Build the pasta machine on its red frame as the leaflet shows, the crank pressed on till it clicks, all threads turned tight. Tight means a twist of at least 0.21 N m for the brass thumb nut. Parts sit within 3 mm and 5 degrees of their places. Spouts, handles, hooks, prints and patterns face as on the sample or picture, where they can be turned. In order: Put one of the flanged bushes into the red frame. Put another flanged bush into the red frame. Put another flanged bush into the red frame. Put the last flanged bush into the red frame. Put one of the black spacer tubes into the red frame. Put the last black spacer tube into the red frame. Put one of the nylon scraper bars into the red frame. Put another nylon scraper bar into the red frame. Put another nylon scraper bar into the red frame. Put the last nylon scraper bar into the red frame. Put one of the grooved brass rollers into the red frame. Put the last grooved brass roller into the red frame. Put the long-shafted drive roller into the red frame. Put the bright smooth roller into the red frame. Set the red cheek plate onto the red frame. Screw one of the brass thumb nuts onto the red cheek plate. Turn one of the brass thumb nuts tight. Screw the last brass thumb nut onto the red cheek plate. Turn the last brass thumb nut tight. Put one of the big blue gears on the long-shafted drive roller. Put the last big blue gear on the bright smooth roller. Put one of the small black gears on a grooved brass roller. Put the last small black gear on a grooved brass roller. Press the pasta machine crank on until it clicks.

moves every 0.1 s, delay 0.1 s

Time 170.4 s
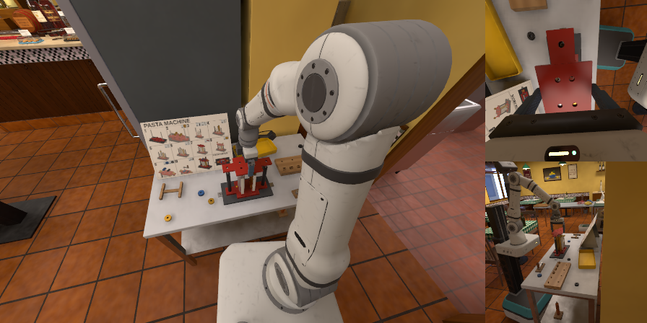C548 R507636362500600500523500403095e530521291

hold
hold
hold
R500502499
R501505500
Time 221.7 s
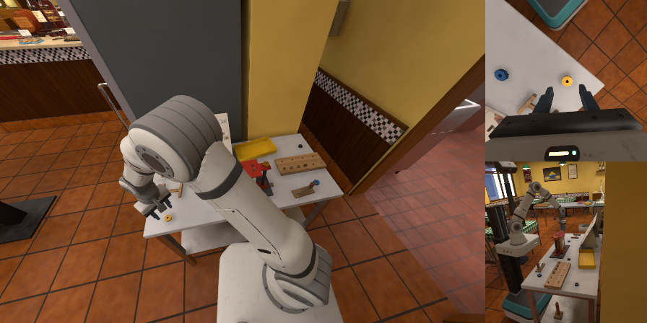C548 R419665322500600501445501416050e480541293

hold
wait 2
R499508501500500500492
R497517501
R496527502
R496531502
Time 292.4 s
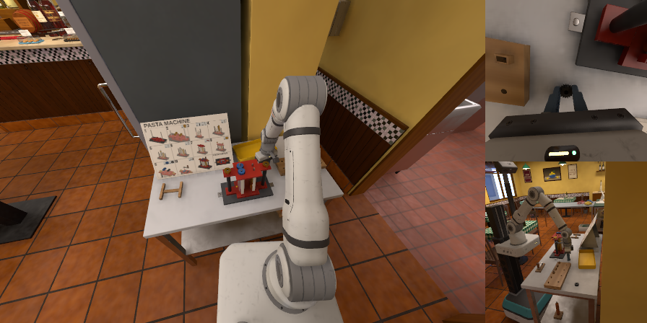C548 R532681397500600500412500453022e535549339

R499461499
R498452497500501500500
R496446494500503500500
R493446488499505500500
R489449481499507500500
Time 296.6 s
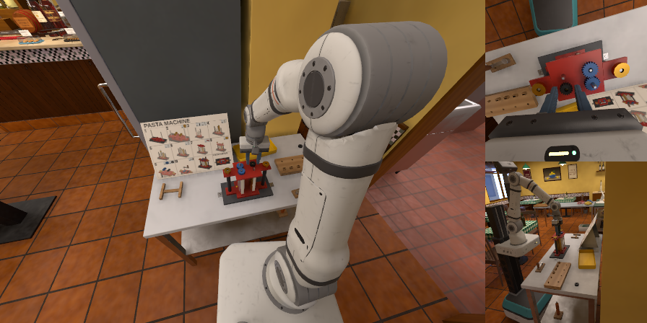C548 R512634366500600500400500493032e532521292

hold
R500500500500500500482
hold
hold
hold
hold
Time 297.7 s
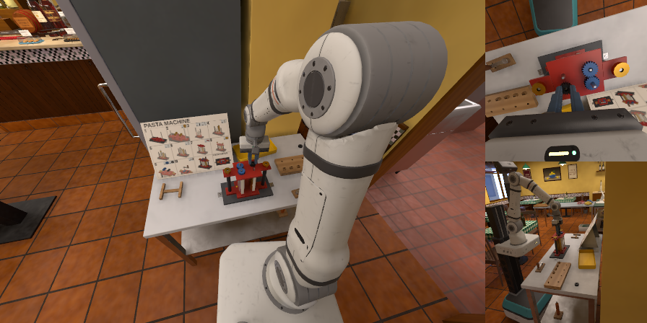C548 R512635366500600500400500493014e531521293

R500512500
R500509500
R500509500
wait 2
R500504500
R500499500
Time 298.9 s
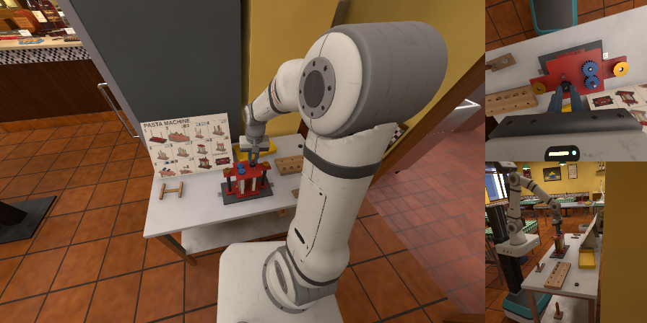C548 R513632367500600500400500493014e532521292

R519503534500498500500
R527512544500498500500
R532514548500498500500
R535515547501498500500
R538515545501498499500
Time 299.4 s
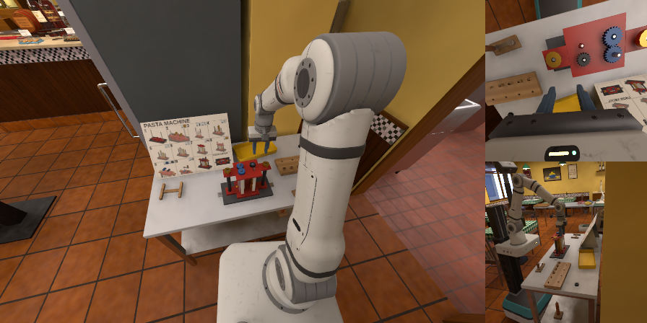C548 R524635385500600500401500490044e534527310

R541515542501498499500
R543515540500497500500
R545515538
R546515537501498500500
R547515535501498499500
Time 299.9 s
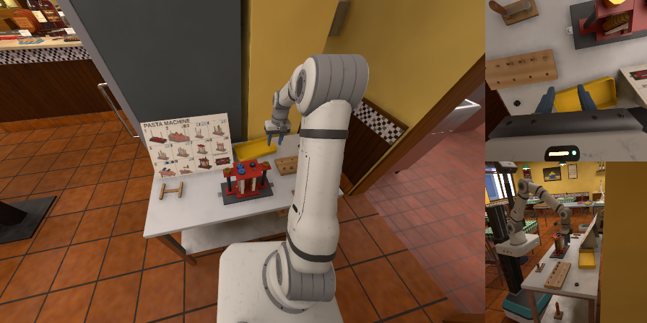C548 R546643406500600499401500486044e543539327

R548515534501497499500
R548515534
R548515535501498500500
R548515535500498500500
R548515535500497500500
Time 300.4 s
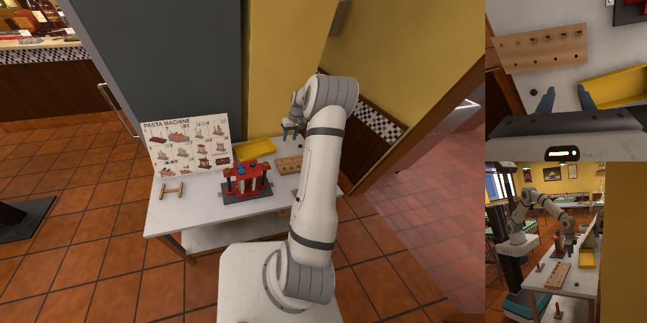C548 R570650424500600500402500482044e555555343

R548515534501497499500
R546515533501498499500
R540516528501498500500
R531519522
R518520513
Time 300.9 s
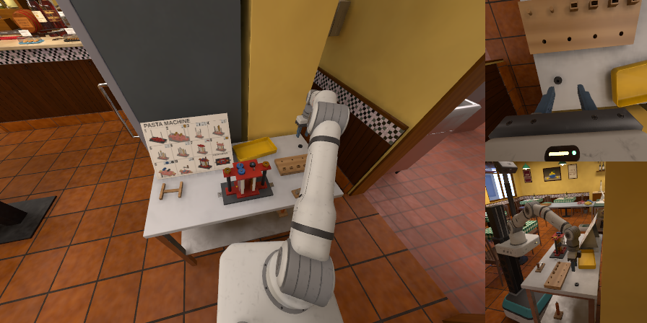C548 R592659440500600500403500478044e566579354

R506519505
R500512501500500499500
hold
hold
R500499500
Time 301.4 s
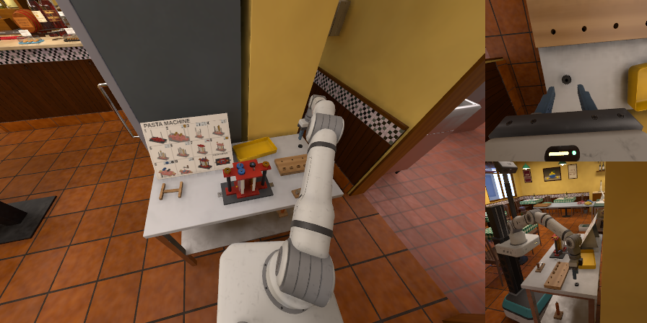C548 R595665442501600500403501478044e567584356

hold
hold
R500508500500500500492
R499517500
R499527501
R499531501
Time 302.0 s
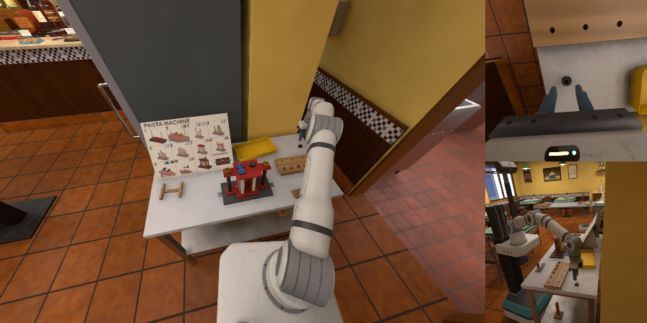C548 R595669442501600500403501478036e567585356

R499529501
R500523500
R500514500
R500510499
hold
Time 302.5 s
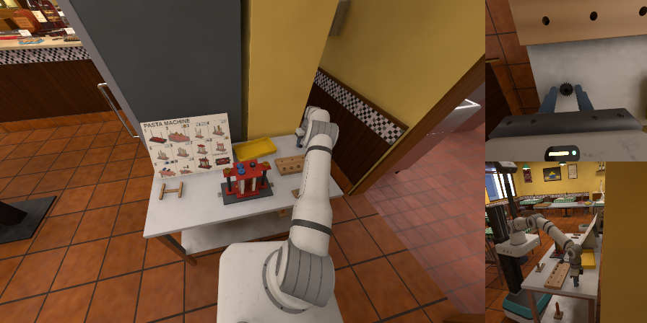C548 R594681443501600500403501478036e568592358

hold
hold
R500500500500500500478
R500500500
hold
hold
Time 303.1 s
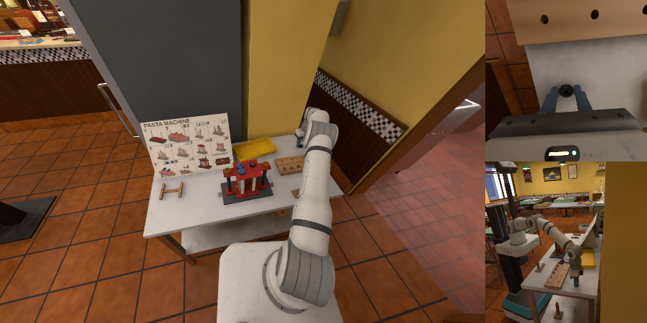C548 R594682443501600500403501478024e568593359

hold
hold
R500499500500500500491
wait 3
R500489499
R497479497
R489472489
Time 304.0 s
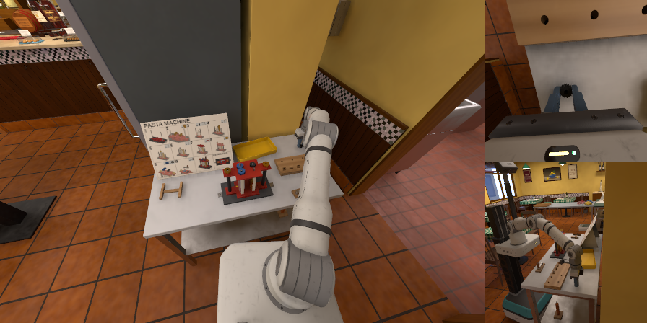C548 R594679442501600500403501478022e567590358

R479474479
R471473470500501500500
R466474465
R464474463
R464475463
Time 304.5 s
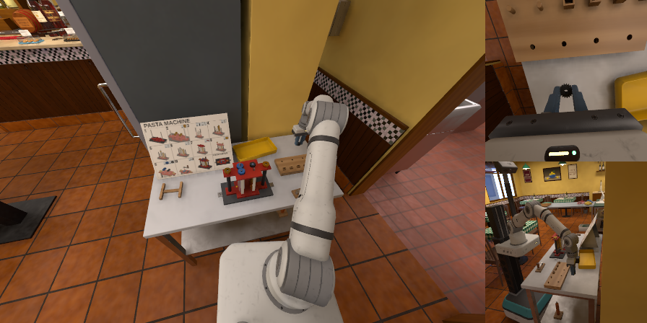C548 R582666430501600501402501478022e559563348

R464475463500501500500
R464475463
R464475463499501500500
R464475463499501501500
R464475464
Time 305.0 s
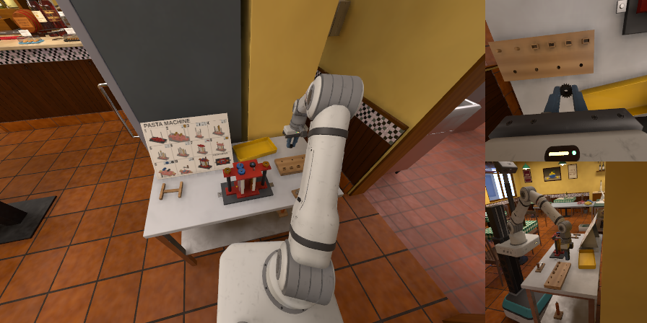C548 R564654411501600501402501480022e549543332

R464475464
R464475464499501500500
R464475464
R464475464
R464475463500501500500
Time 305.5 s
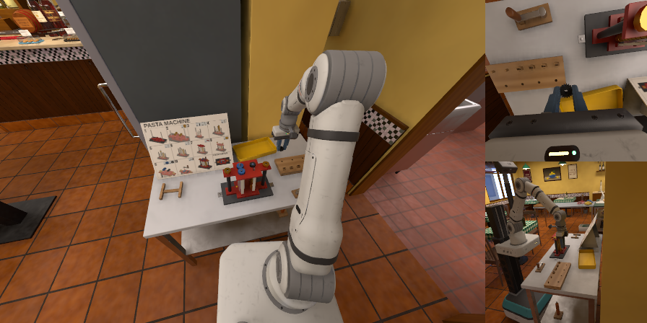C548 R546641393501600501402501481022e540529313

R464475463
R464475464499501501500
R464475464499501501500
R465476465
R466476465
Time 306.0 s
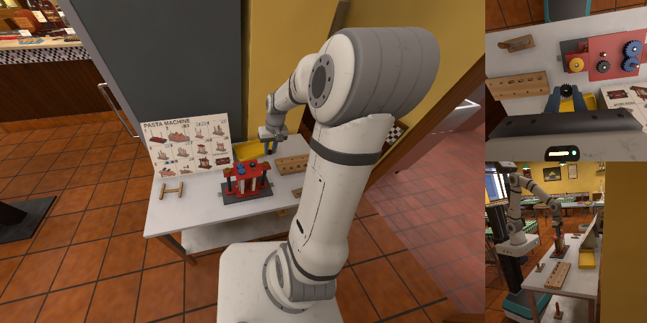C548 R528629374501600501401501483022e535521293

R468478468
R473485474499501500500
R480494480
R489504489
R495511495
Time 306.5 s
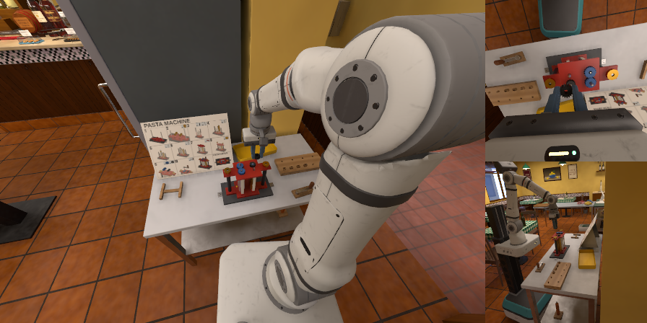C548 R515621361501600501401501484022e535519282

R499510499
hold
hold
R500500500
hold
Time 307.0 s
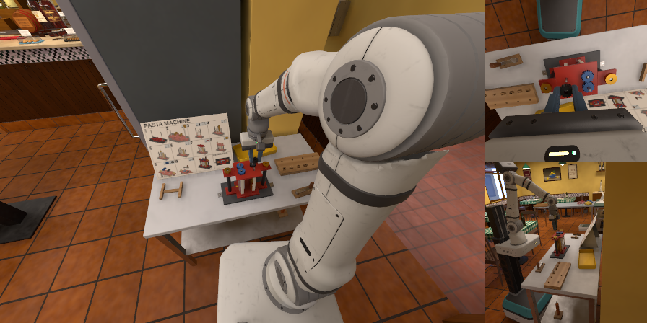C548 R514625360501600500401501484022e534519282

hold
hold
R500511500
R500523500
R500528500
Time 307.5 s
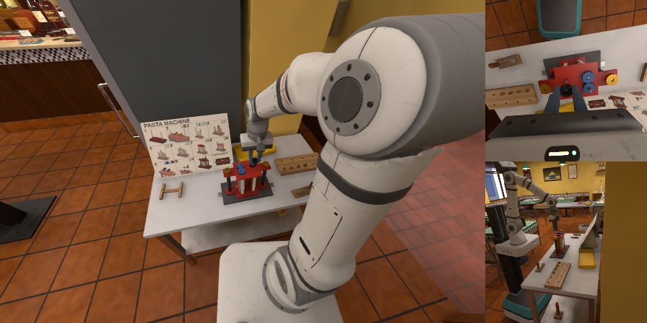C548 R514629360501600500401501484022e533519285

R500524500
R500518499
R500512500
R500506500
hold
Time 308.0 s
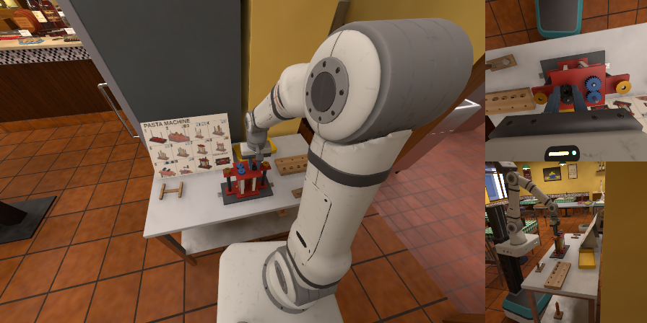C548 R514637360501600500401501484022e532520290

hold
hold
R500503500
R500505500500500500510
hold
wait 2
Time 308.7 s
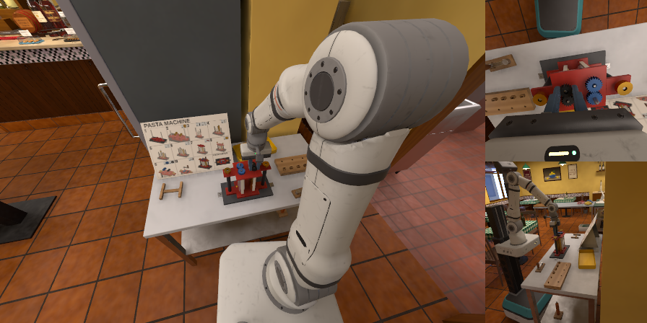C548 R514638360501600500401501484029e532521290

R500498500
R500494500
R500490500
R500489500
R500490500
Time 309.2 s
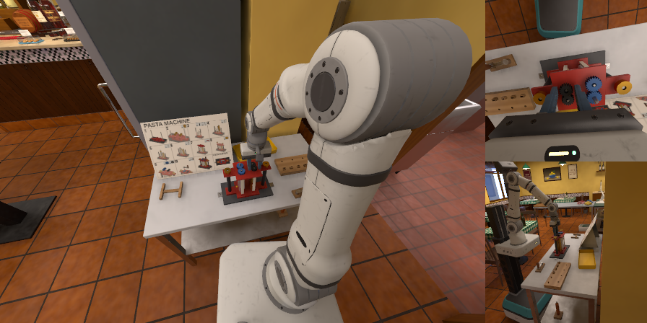C548 R514636360501600500401501484032e533520288

R500494500
hold
hold
R500500500500500500482
hold
hold
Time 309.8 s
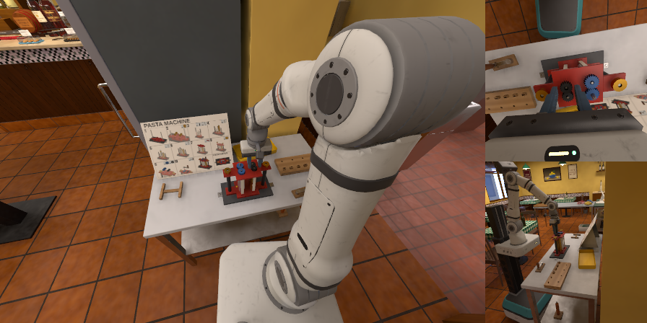C548 R514634360501600500401501484031e533520287

hold
hold
hold
R500501500
R500506500
R500512500
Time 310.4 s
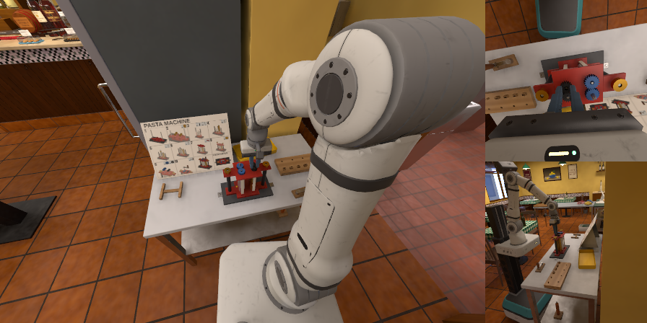C548 R514634360501600500401501484014e533520288

R500514500
R500512500
R500510500
R500509500500500500500
hold
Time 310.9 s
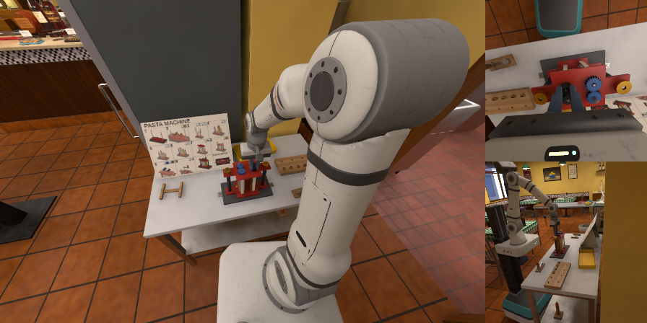C548 R514637361500600501401501484014e532520290

hold
R500504500
R500499500
R500494500
R500489500
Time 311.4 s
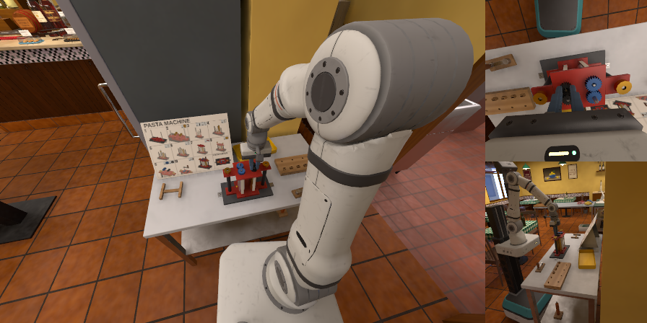C548 R514637360500600501401501484014e532520289

R502484499500501500500
R504482499500503500528
R510485500500508500500
R517491499500513500500
R523496498500517500500
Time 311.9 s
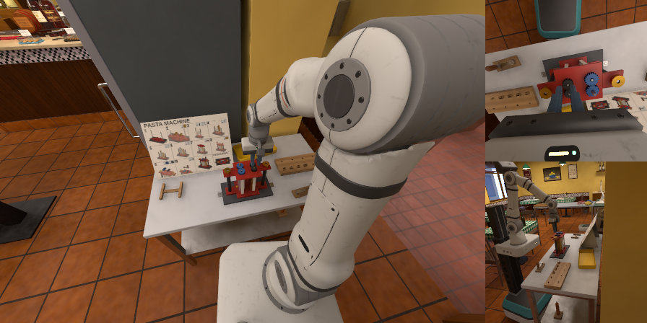C548 R516630360500600501401501489019e534519285

R526498497500520500500
R527498497500521500500
R527498498500520500500
R527499498500520500500
R527500497500520500500
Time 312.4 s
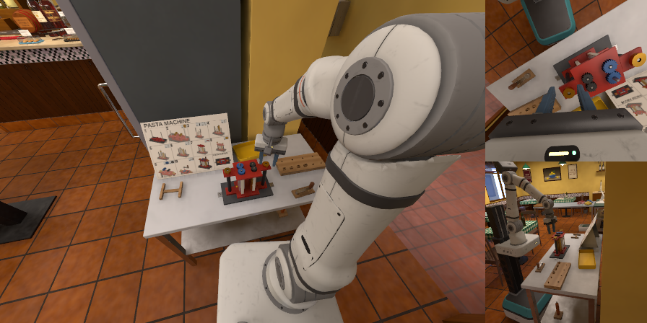C548 R530628359500600501403500525042e537518281

R528503497500521499500
R528505498500520499500
R527508498499520500500
R527511498500520500500
R527514498500521499500
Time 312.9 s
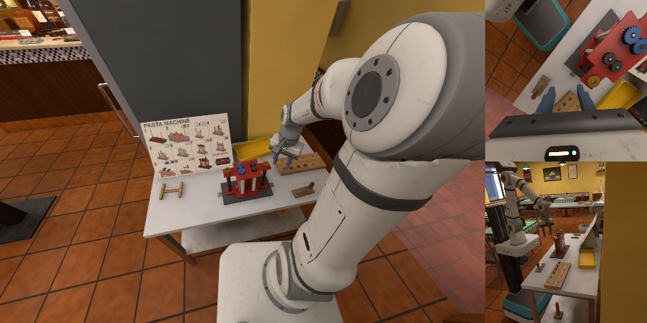C548 R544631358500600500418500557042e540519282

R527516497500520499500
R527519497500520500500
R527521497500520500500
R527521498500521500500
R527522498500520499500
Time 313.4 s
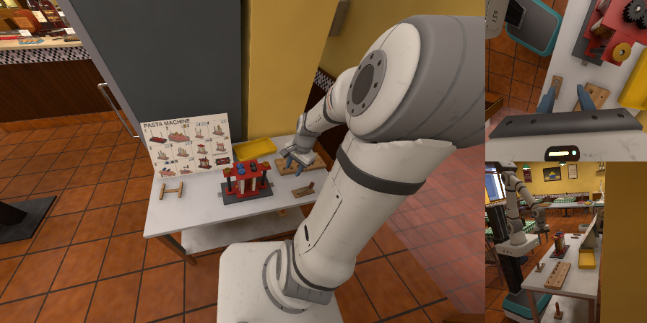C548 R556639357500600500440500580042e543520287

R526522498500520499500
R524524497500518499500
R519530498500515500500
R514536499500510500500
R508533500500505500500
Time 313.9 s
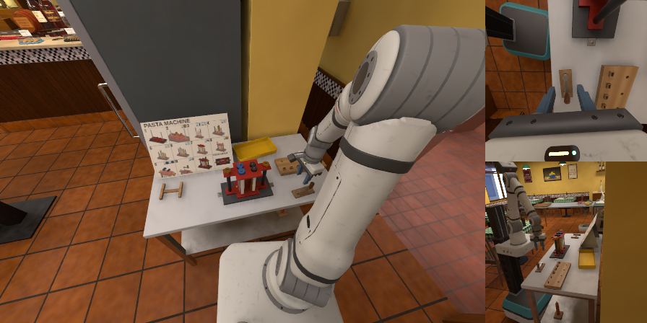C548 R569653356500600500471500596042e550524301

R503524500
R500512499
hold
hold
hold
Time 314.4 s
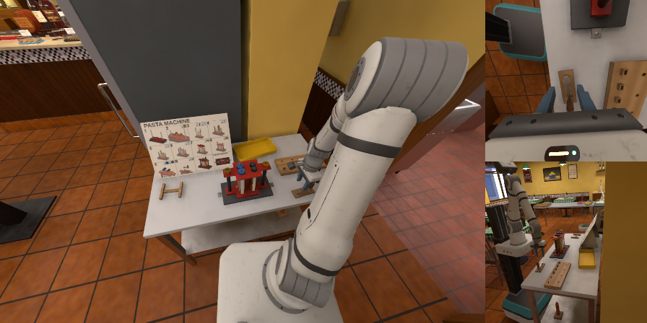C548 R570662356500600500474500596042e553527306

hold
R499511500500498500492
R499523500500497500500
R499535501500496500500
R500537501500497499500
R500531500500498499500
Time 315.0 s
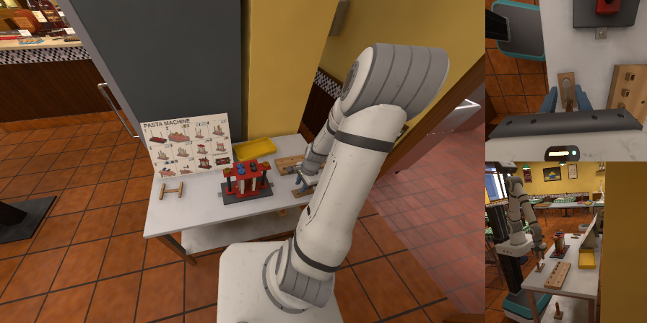C548 R570672356500600500470500595034e556532316

R500522500
R500511500
hold
hold
R500499500500500500477
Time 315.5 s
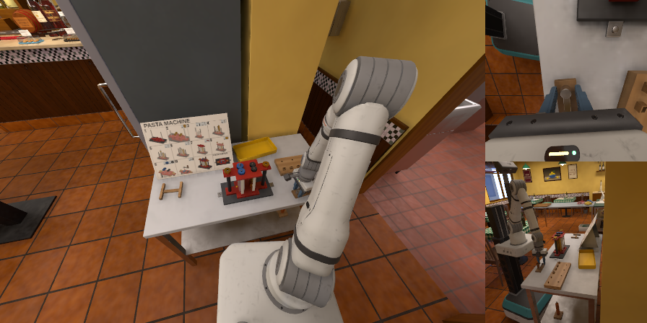C548 R570680356501600500469500595034e557536321

hold
R500500500
hold
hold
hold
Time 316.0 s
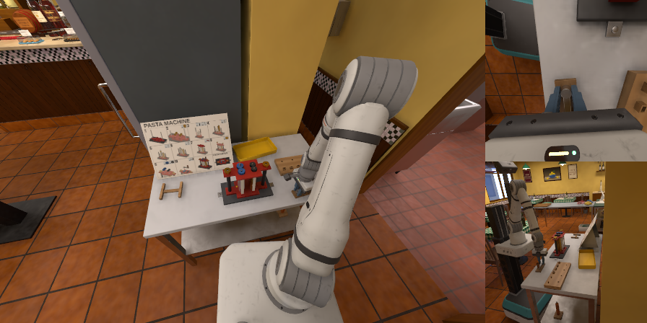C548 R570680356501600500469500595020e557536321

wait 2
R500491499
R499480500
R497466500
R493457501
R486451502
R477450503500501500500
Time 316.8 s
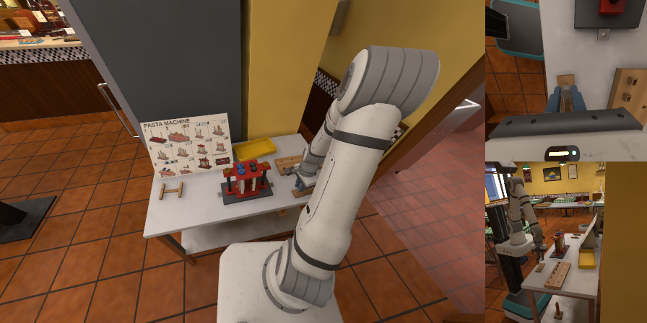C548 R568665356501600500469500595020e551527307

R468453503
R463457504500502501500
R459461505
R457463505500502501500
R454465505
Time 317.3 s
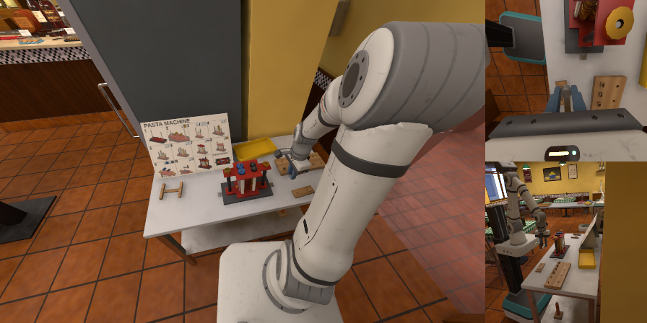C548 R551643358501600500471500596020e541520289

R453467505500502500500
R452469506
R450472507500502500500
R448475507
R447477506500502501500
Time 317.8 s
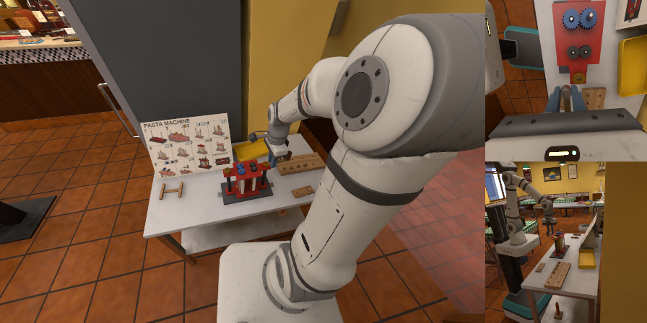C548 R526627360502600501474500597020e536519282

R448480506500502501500
R450483506499502501500
R457491506499502500500
R467498505
R481508503
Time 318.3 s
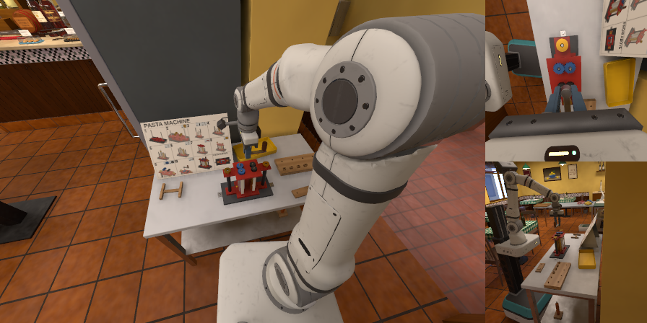C548 R503619363502600500477501597020e531519285

R492513501
R498511500
hold
hold
hold
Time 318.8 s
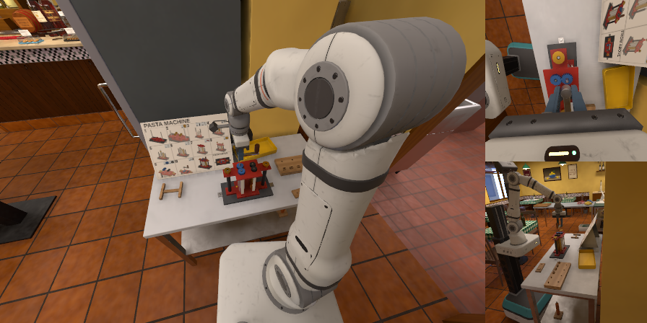C548 R499623363501600500477500597020e530520287

hold
R500510501
R499520501
R499525501
R499521501
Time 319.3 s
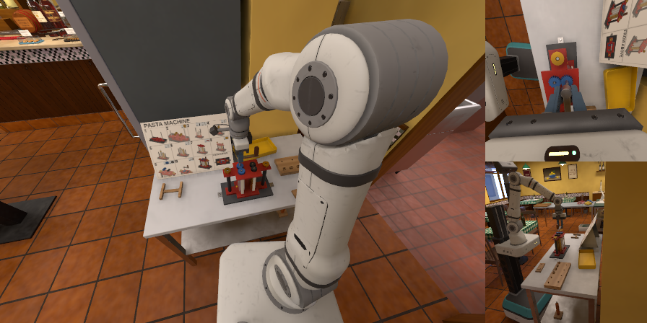C548 R499629363501600500477501597020e528521291

R500515500
R501510500
R501506499
hold
hold
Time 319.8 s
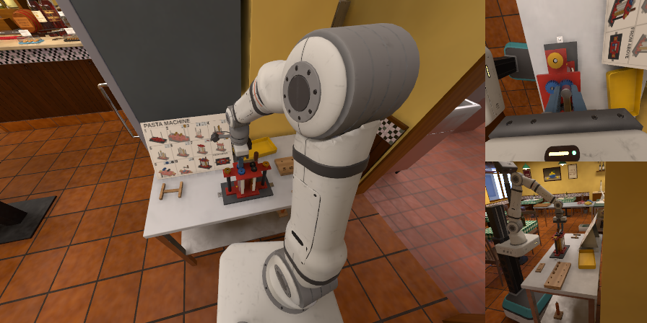C548 R499634363501600500477500597020e527522293

R500499500
hold
R500501500
R500505500
R500507500
R500507500
R500509500
R500512500
